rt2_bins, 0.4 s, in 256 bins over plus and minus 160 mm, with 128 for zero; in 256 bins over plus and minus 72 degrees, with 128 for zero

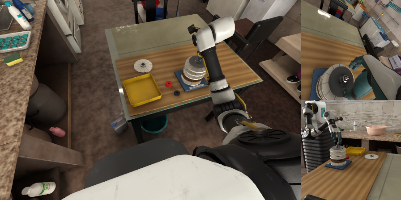R 513 -458 213, -1 0 -100, 82 -58 -1, 62, tips 15 8 124, 23 85 126, 6 86 125, -10 40 66, -21 39 60. Base. Camera 69 -27 670, 48 -16 -86, -31 -95 0

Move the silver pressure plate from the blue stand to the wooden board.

0 127 128 104 128 128 128 88 128 128 128 128 128 128 128 128 128 128 128 128 128 128 128 128 128 128
